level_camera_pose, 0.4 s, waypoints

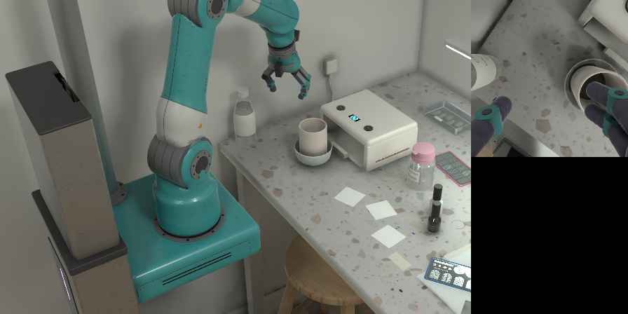R 66 813 1387, 9 96 27, 93 2 -36, 56, tips 0 -36 122, 10 34 123, -10 34 123. Camera 992, -4 58 81, 100 7 0
R516703597509596527593502464056t500500500i500500500m500500500

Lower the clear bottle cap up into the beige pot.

R500704605494589546600502509053t500502500i500499500
